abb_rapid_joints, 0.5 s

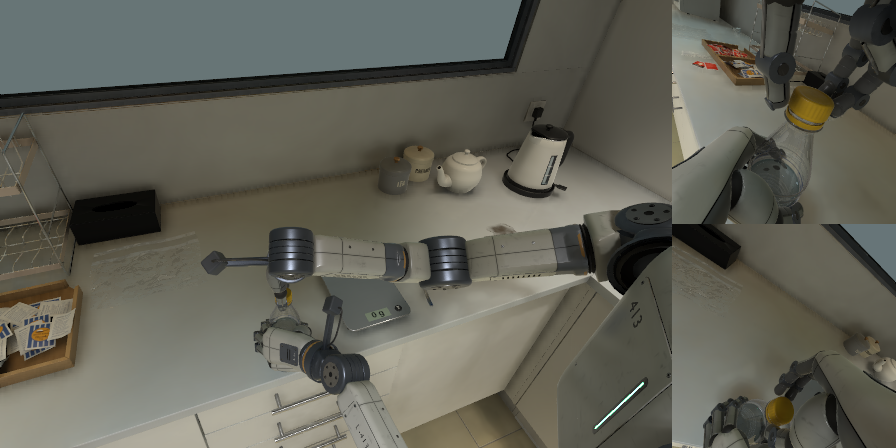R joints 62 -6 -43 62 -2 -115 86, 555 -58 217, 0 0 -100, 53 -85 0, 33, tips 15 22 124, 24 69 125, 6 71 125, -10 43 56, -22 42 51. L joints 27 5 -45 76 -9 -37 102, 560 -79 96, 35 -73 -59, -90 -43 1, 39, tips 15 -21 124, 21 -72 125, 4 -78 125, -13 -83 121, -28 -88 110. Torso joints 740. Camera 309 338 754, 28 -73 -63, -92 -39 5
T_ROB_R: MoveAbsJ [62.3,-6.1,-43.1,61.8,-2.2,-115.1,85.8], vmax, fine, tool0;
T_ROB_R: g_MoveTo 32.8;
T_ROB_R: Set_thumb [14.9,22.2,124.1];
T_ROB_R: Set_index [23.8,69.4,125.0];
T_ROB_R: Set_middle [5.9,70.7,124.9];
T_ROB_R: Set_ring [-10.0,43.1,55.7];
T_ROB_R: Set_little [-22.0,41.7,50.7];
T_ROB_L: MoveAbsJ [26.9,5.0,-45.0,76.4,-8.5,-36.6,102.2], vmax, fine, tool0;
T_ROB_L: g_MoveTo 39.4;
T_ROB_L: Set_thumb [14.6,-20.7,123.6];
T_ROB_L: Set_index [20.9,-72.2,124.7];
T_ROB_L: Set_middle [4.4,-78.1,125.0];
T_ROB_L: Set_ring [-13.0,-82.8,121.2];
T_ROB_L: Set_little [-27.6,-87.7,109.7];
Set_torso [739.6];

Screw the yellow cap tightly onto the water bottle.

T_ROB_R: MoveAbsJ [61.3,-0.1,-47.4,70.5,5.0,-112.1,79.4], vmax, fine, tool0;
T_ROB_R: g_MoveTo 38.9;
T_ROB_R: Set_thumb [15.1,20.2,124.2];
T_ROB_R: Set_index [23.8,74.2,125.0];
T_ROB_R: Set_middle [5.9,73.8,124.9];
T_ROB_R: Set_ring [-9.9,39.9,64.8];
T_ROB_R: Set_little [-20.7,39.0,59.2];
T_ROB_L: MoveAbsJ [26.8,4.8,-45.0,76.2,-9.0,-36.6,102.3], vmax, fine, tool0;
T_ROB_L: g_MoveTo 24.9;
T_ROB_L: Set_thumb [16.3,-50.5,114.7];
T_ROB_L: Set_index [20.5,-57.3,121.7];
T_ROB_L: Set_middle [4.7,-66.3,122.0];
T_ROB_L: Set_ring [-12.3,-77.1,120.9];
T_ROB_L: Set_little [-27.7,-88.8,109.7];
Set_torso [740.7];
